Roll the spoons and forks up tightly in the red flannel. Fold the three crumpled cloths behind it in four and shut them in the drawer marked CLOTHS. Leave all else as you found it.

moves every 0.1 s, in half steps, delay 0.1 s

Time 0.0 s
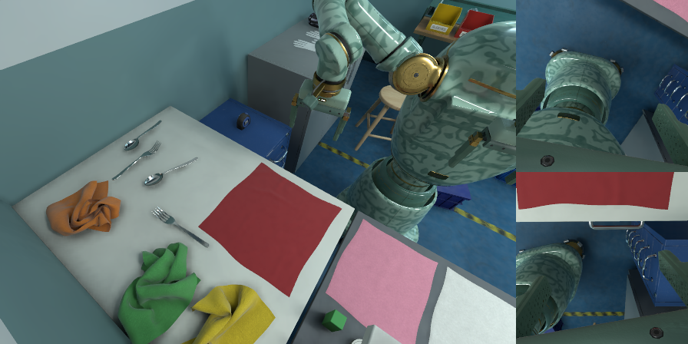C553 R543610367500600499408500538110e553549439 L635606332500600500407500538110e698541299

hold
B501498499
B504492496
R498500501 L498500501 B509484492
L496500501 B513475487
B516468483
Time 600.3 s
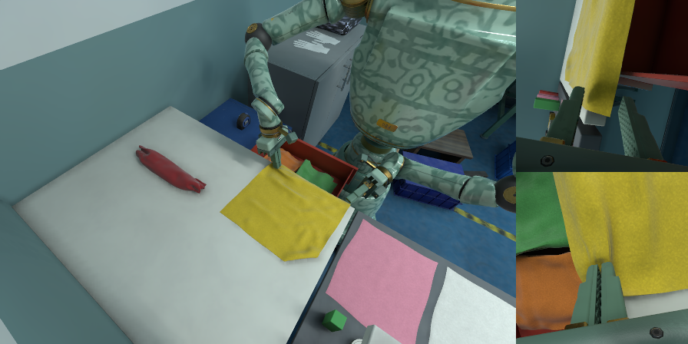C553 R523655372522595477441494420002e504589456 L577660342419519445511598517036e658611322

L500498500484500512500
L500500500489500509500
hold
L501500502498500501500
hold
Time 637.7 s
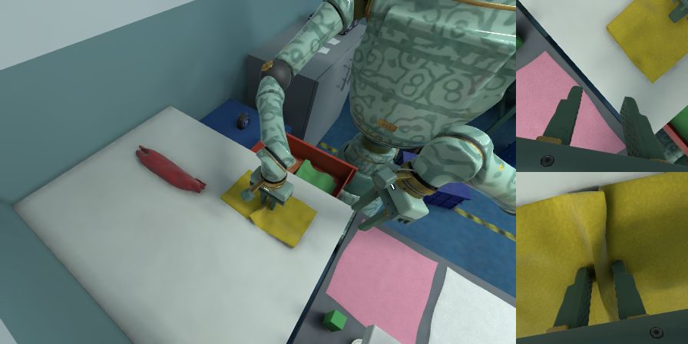C553 R515657336500600500419500559023e517594409 L562620308462592491497508600040e650595309

R501502502500500500494
hold
R501502502500500500494
hold
R501502502500500500496
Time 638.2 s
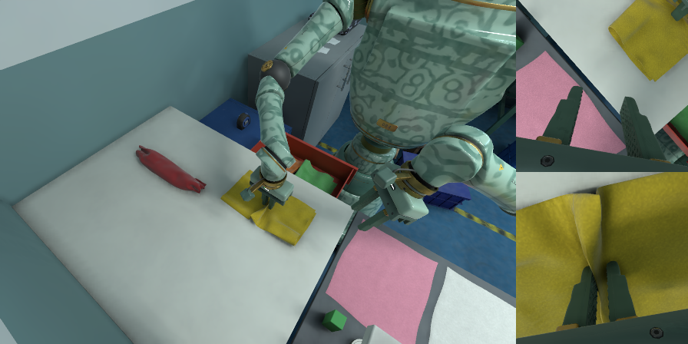C553 R515657337500600499420500559012e517594409 L562620308462592491497508600040e650595309

hold
R501502502502500499497
hold
hold
hold
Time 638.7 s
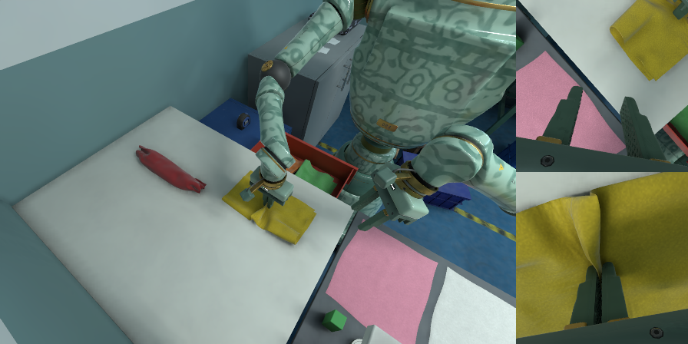C553 R515657337501600500420500560003e517594409 L562620308462592491497508600040e650595309

R500490500
R500474500500500500504
R500454500
R501442502
R501438502
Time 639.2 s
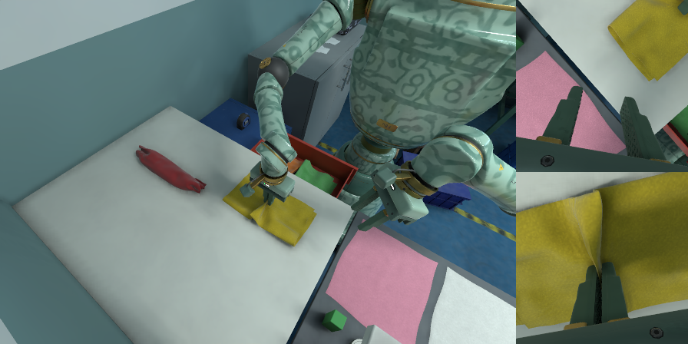C553 R515650336500600500420501559003e515593409 L562620308462592491497508600040e650595309

R500438500
R501440502
R501440502
R501440504500498500500
R502438506
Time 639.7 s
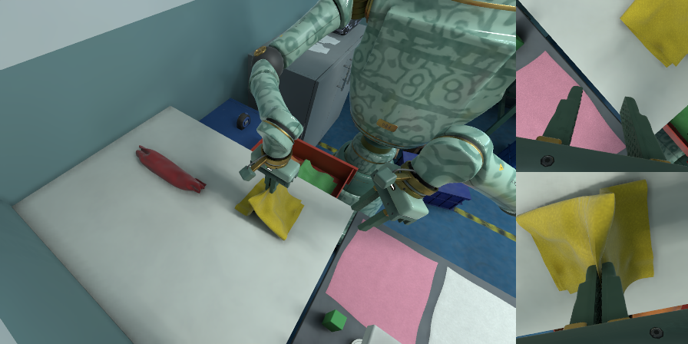C553 R515634337500600500419501559003e511586409 L562620308462592491497508600040e650595309

R503440508
R506440511502498499500
R508442517
R510448525
R513460530
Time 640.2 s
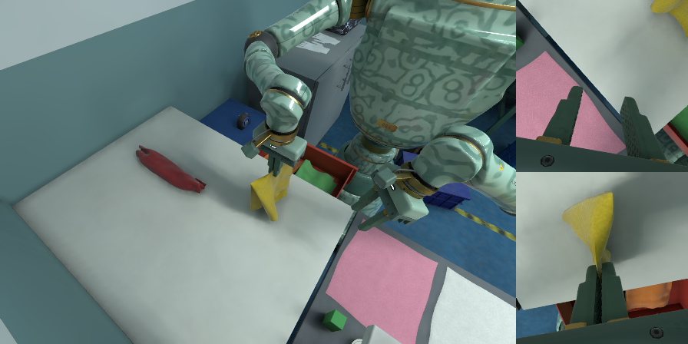C553 R517618340500600499418501558003e506577411 L562620308462592491497508600040e650595309

R515472532
R512482526
R510488520e494498512
R504494512
hold
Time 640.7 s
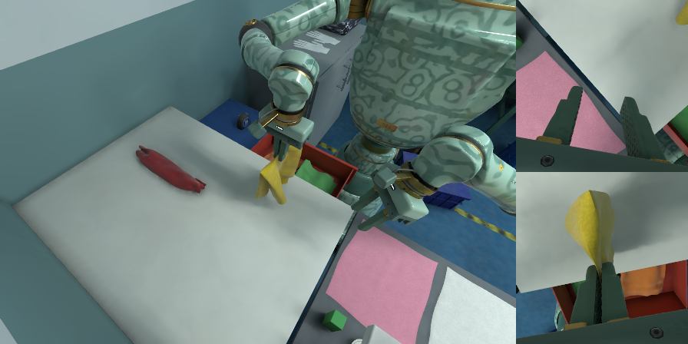C553 R519612346501600500418501558003e502572415 L562620308462592491497508600040e650595309

hold
hold
hold
hold
hold
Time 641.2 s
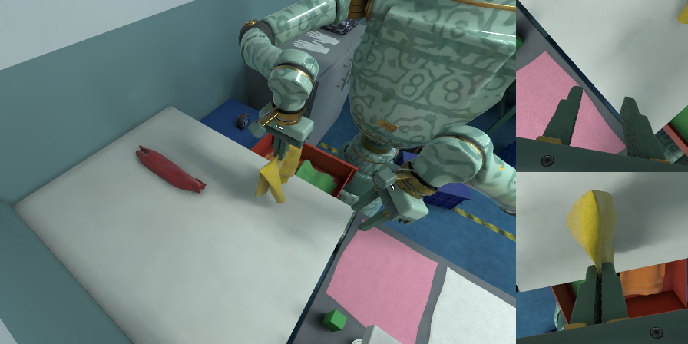C553 R519612346501600500419501558003e502572416 L562620308462592491497508600040e650595309

hold
hold
hold
hold
hold
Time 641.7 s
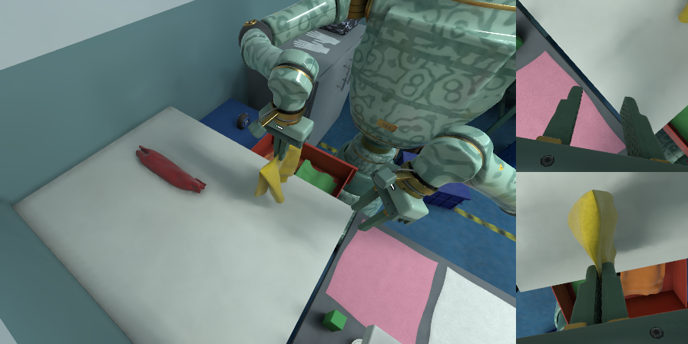C553 R519613346501600500419501558003e502572416 L562620308462592491497508600040e650595309

hold
hold
R501498502
hold
hold
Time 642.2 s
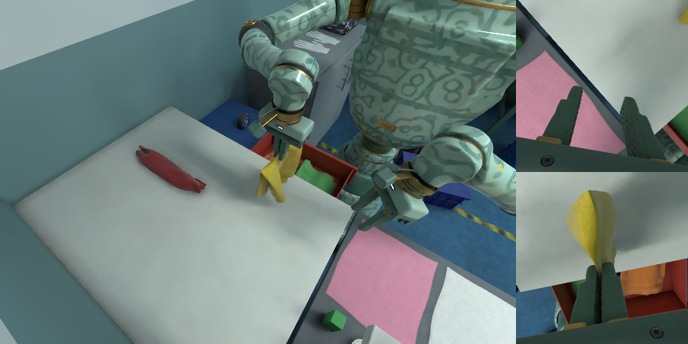C553 R519612346501600500419501558003e502572416 L562620308462592491497508600040e650595309

hold
hold
hold
hold
hold
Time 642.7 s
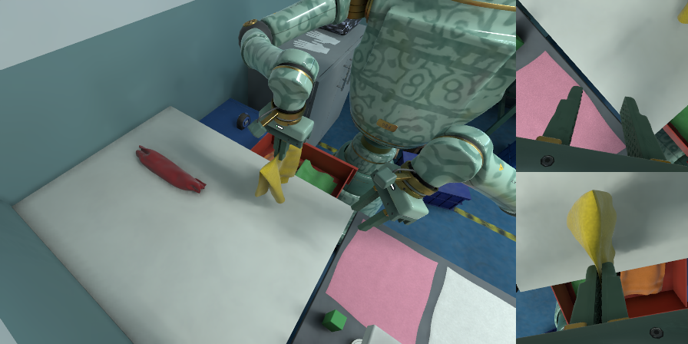C553 R519612347501600500419501558003e502572416 L562620308462592491497508600040e650595309

hold
hold
hold
hold
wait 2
R513498510
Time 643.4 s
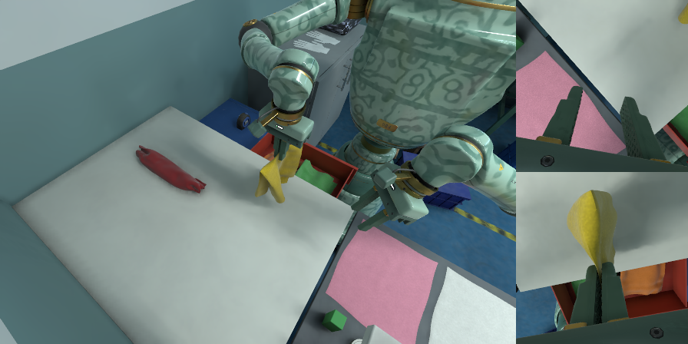C553 R519612347501600500419501558003e502572416 L562620308462592491497508600040e650595309

R529496521
R545492531499500498500
R555492535498500497500
R564494537498500494500
R565496535498500494500e497504510
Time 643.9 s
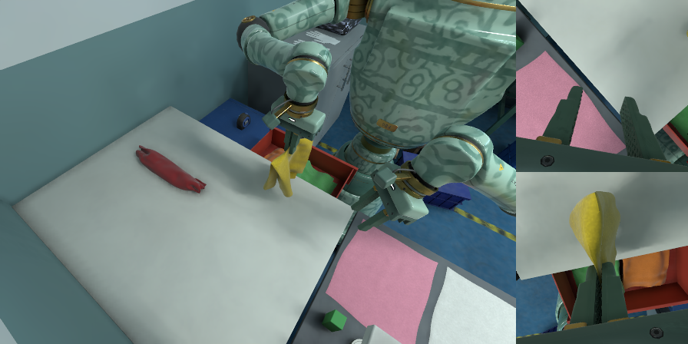C553 R528611352501600498419502558003e500571419 L562620308462592491497508600040e650595309

R567496531498500494500e501506504
R566496527498500494500e503506498
R570498522498500494500
R572502518497500492500
R573500512495500494500
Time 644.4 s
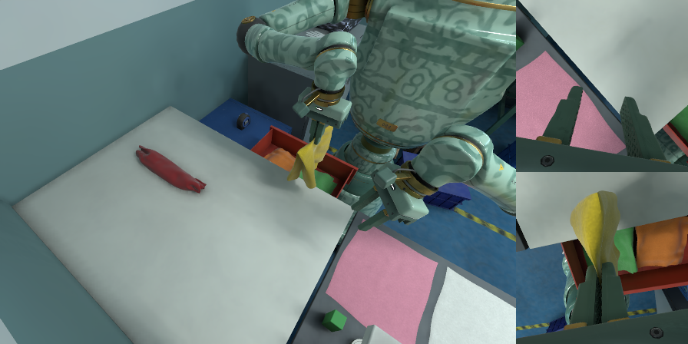C553 R545611360506600496419507558003e500572419 L562620308462592491497508600040e650595309

R573502509495500494500
R573502506495498494500
R574504504495498491500e521522468
R573506499495500491500e525528468
R572508495494500492500
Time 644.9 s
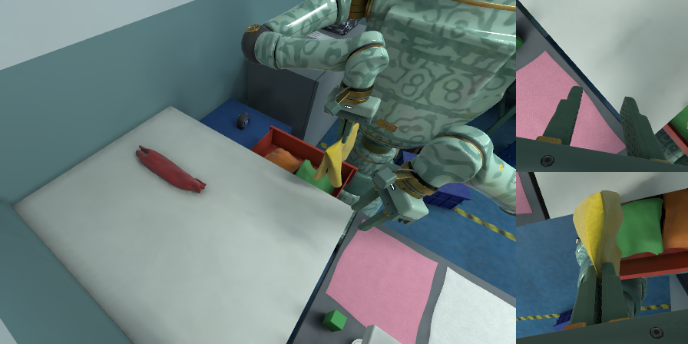C553 R565611362512599492419514557003e504575412 L562620308462592491497508600040e650595309

R571512490493500491500
R569518484493500491500
R562530482493500491500
R556540481494500492500e541558488
R548550483494500492500e542568505
